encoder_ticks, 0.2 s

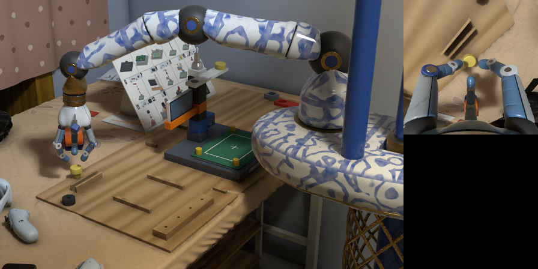R joints -20 74 13 43 -13 59 16, 659 279 81, 6 6 -100, 97 23 8, 35, tips 0 -26 147, 22 13 147, -22 13 147. Torso joints 571. Base. Camera -429 1369 829, 48 -77 -42, -85 -53 -1
1825,2890,2200,2535,1901,2724,2228,35,0,-26,147,22,13,147,-22,13,147,571,0,0,2048

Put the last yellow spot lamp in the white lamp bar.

1826,2887,2199,2542,1901,2719,2229,36,0,-26,147,22,13,147,-22,13,147,571,0,0,2048
